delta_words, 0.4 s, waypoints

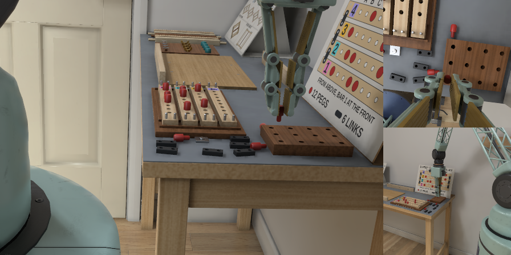R 168 238 883, 1 100 -1, 100 -1 9, 12. Camera 327, 2 32 95, 100 -6 0

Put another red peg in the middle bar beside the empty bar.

R left 83 away 72 tipaway 0 close 12
